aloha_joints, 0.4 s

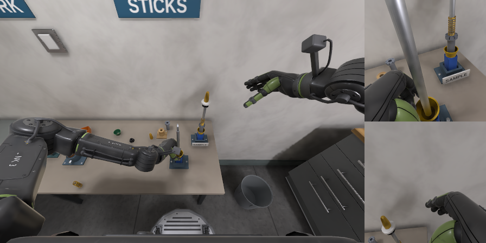R joints 92 79 -75 129 -108 56 -89, 461 -222 404, 23 63 -74, 94 -34 0, 96, tips 15 -12 123, 21 106 124, 4 106 125, -13 107 122, -28 104 102. L joints 74 35 -117 121 9 -57 129, 399 17 96, 1 -46 -89, -100 -1 -1, 20, tips 14 -23 125, 15 -71 125, 6 -44 67, -10 -42 59, -22 -41 53. Torso joints 467. Base. Head 0 49. Camera 101 -1 673, 66 0 -75, 0 -100 0
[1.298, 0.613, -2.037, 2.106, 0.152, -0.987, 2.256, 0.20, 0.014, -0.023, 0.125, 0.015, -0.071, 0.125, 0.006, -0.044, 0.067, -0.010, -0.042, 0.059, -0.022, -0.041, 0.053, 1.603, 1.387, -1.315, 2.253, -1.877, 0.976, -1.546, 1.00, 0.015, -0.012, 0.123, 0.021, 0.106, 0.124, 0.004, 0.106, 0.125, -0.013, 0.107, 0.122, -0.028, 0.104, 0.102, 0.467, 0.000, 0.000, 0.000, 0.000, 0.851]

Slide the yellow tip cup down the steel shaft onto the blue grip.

[1.298, 0.612, -2.037, 2.106, 0.151, -0.987, 2.257, 0.28, 0.014, -0.017, 0.125, 0.015, -0.075, 0.125, 0.006, -0.044, 0.067, -0.010, -0.042, 0.059, -0.021, -0.040, 0.054, 1.603, 1.387, -1.315, 2.253, -1.877, 0.976, -1.546, 1.00, 0.015, -0.012, 0.123, 0.021, 0.106, 0.124, 0.004, 0.106, 0.125, -0.013, 0.107, 0.122, -0.028, 0.104, 0.102, 0.467, 0.000, 0.000, 0.000, 0.002, 0.850]
